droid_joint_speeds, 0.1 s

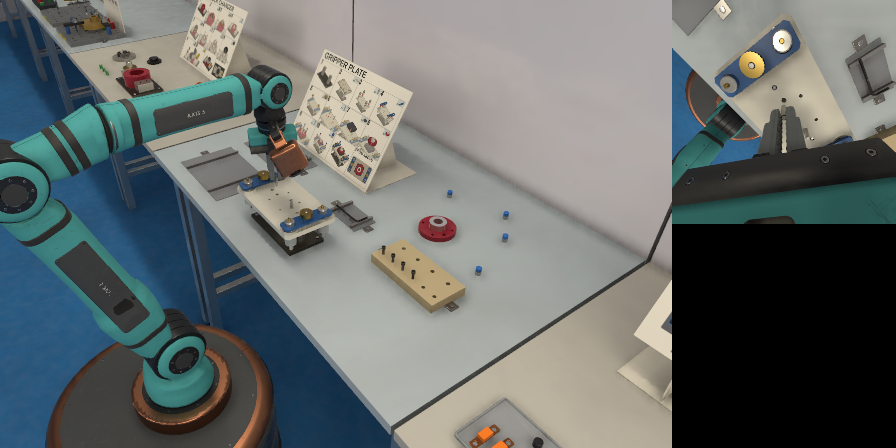R joints -18 -24 117 0 87 117, 394 112 997, 0 0 -100, 99 -15 0, 7. Base. Camera 110 -1021 1700, 29 75 -59, 93 -37 -1

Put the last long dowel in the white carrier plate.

[0.00, 0.00, 0.03, 0.00, -0.03, 0.00, 0.94, 0.000, 0.000, 0.00]
